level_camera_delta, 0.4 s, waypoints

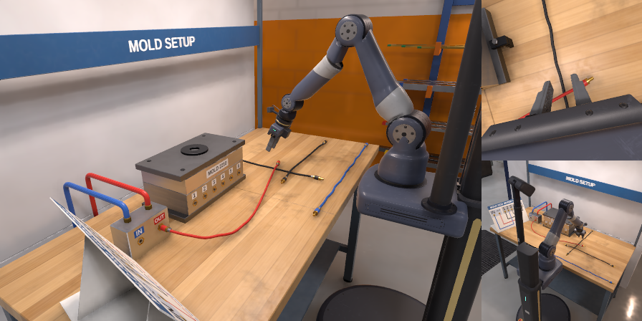R 118 491 1307, -35 91 22, 53 0 85, 34. Base. Camera 588, -1 39 92, 100 3 0

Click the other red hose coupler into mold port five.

R500500500500500500500 B500486500
